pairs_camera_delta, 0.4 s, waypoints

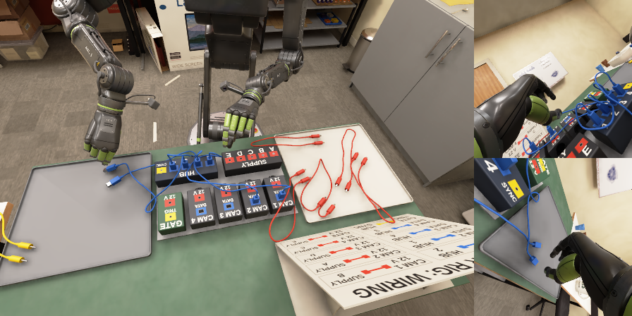R -382 -6 646, -54 55 64, 20 82 -54, 12, tips 15 28 124, 15 66 126, 7 44 74, -10 40 66, -21 39 59. L -25 -41 605, -28 96 5, 22 1 97, 12, tips 15 -27 124, 15 -66 125, 6 -43 74, -10 -41 66, -21 -39 59. Base. Camera 625, 5 -56 -82

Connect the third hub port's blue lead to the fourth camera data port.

R: position x=-5 y=+39 z=+48 rotation rx=-3.6 ry=-15.3 rz=+10.4 grip=-1 thumb thumb_x=+0 thumb_y=+1 thumb_z=+0 index index_x=+0 index_y=+0 index_z=+0 middle middle_x=+0 middle_y=+0 middle_z=+0 ring ring_x=+0 ring_y=+0 ring_z=+0 little little_x=+0 little_y=+0 little_z=+0 | L: position x=+0 y=+0 z=+0 grip=+1 thumb thumb_x=+0 thumb_y=+0 thumb_z=+0 index index_x=+0 index_y=+0 index_z=+0 middle middle_x=+0 middle_y=+0 middle_z=+0 ring ring_x=+0 ring_y=+0 ring_z=-1 little little_x=+1 little_y=+1 little_z=-1
